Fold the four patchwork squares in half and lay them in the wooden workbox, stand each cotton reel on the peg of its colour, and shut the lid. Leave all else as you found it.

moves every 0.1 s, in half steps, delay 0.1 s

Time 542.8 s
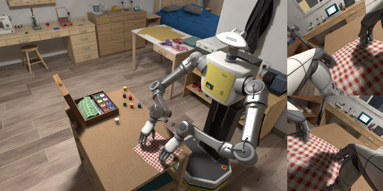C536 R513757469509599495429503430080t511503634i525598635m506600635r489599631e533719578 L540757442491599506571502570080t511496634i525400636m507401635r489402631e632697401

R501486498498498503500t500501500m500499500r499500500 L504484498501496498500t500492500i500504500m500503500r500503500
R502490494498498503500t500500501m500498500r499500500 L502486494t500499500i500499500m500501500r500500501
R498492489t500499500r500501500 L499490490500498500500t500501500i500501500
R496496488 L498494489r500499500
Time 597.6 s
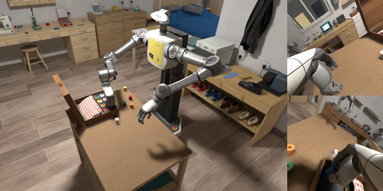C536 R439739551500600500540500408023t515530634i525569635m507569636r489564632e425694661 L504714481489599500578509562050t513482634i525417636m507417635r489416631e610633518

R501508503t501514496
R501510503t501514496
Rt501514496
Rt501514496
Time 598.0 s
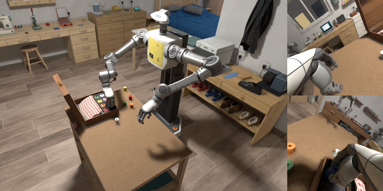C536 R439741551500600500540500408023t515530634i525569635m507569636r489564632e426695661 L504714481489599500578509562050t513482634i525417636m507417635r489416631e610633518

Rt501514497
Rt501514497
Rt501511497i499493498
Rt500504499i500498500m500498500
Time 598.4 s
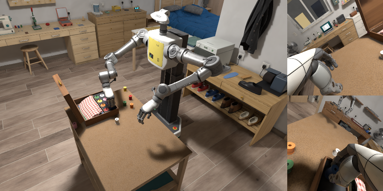C536 R439742551500600500540500408023t515530634i525569635m507569635r489564632e426695661 L504714481489599500578509562050t513482634i525417636m507417635r489416631e610633518

Rt500500499i500501500m500501500
Rr500501500
Rt500499500i500501500m500501500r500502500
Ri500501500m500501500
